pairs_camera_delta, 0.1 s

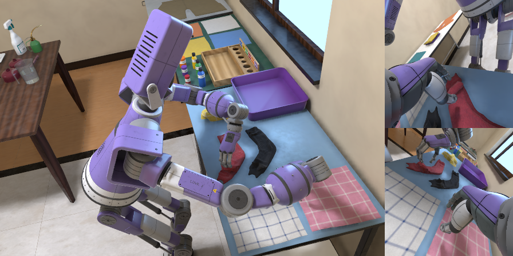R 389 213 1234, 13 74 66, -20 -63 75, 48, tips 15 15 124, 21 78 126, 4 79 125, -12 79 122. L 154 140 1416, 13 79 60, 48 -58 66, 42, tips 15 -18 124, 21 -75 125, 4 -76 125, -12 -76 121. Base. Camera 1876, -13 -74 -66

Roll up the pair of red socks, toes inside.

R: position x=+0 y=+0 z=+0 grip=+1 thumb thumb_x=+0 thumb_y=+0 thumb_z=+0 index index_x=+0 index_y=+0 index_z=+0 middle middle_x=+0 middle_y=+0 middle_z=+0 ring ring_x=+0 ring_y=+0 ring_z=+0 | L: position x=-1 y=+3 z=-2 rotation rx=+4.5 ry=+1.2 rz=-2.3 grip=+6 thumb thumb_x=+0 thumb_y=+5 thumb_z=+0 index index_x=+0 index_y=-5 index_z=+0 middle middle_x=+0 middle_y=-4 middle_z=+0 ring ring_x=+0 ring_y=-5 ring_z=+0 | base forward=+0 left=+0 turn_left=+0.0
